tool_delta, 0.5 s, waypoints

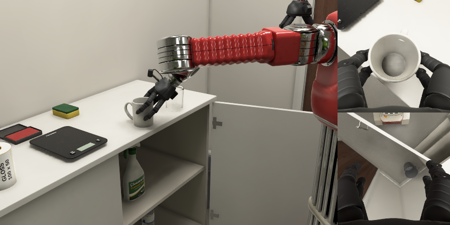R 518 288 1582, 0 100 0, -99 0 -15, 126, tips 18 -74 147, 18 74 147, -18 74 147, -18 -74 147. L -101 503 1342, -70 72 1, 1 0 100, 73, tips 18 46 146, 18 -43 147, -18 -44 146, -18 44 146. Camera 927, -1 36 93, 100 2 0

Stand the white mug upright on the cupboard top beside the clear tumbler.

R500500500 L504500485500500500527t500512500i500486500m500487500r500514500
